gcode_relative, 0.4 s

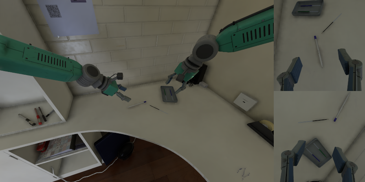R 502 -283 190, 28 19 -94, 83 44 34, 56. L 553 -47 136, 16 -69 -71, -99 -14 -9, 72. Base. Camera 127 -20 499, 76 -15 -63, -20 -98 0

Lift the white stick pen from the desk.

T1 G91 G1 X13.8 Y38.1 Z-28.8 A5.9 B-2.0 C-17.6 S26.0
T2 G91 G1 X27.1 Y-48.1 Z-33.4 A8.1 B5.2 C4.8 S71.7
